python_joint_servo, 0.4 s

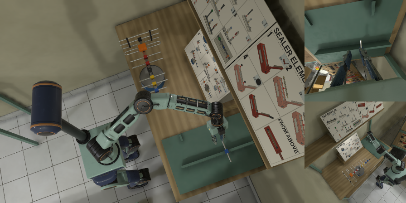R joints -22 58 -55 67 27 67 61, 647 -148 161, 0 -34 -94, 99 10 -4, 31. Torso joints 387. Base. Camera 370 -372 1782, 0 33 -94, 94 -32 -11
arm.servo_j([-0.388, 1.012, -0.961, 1.174, 0.470, 1.169, 1.060])
arm.gripper.move(0.031)
torso.move(0.387)
base.move(0.000, 0.000, 0.000)

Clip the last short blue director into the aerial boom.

arm.servo_j([-0.241, 1.152, -0.949, 0.961, 0.501, 1.206, 1.175])
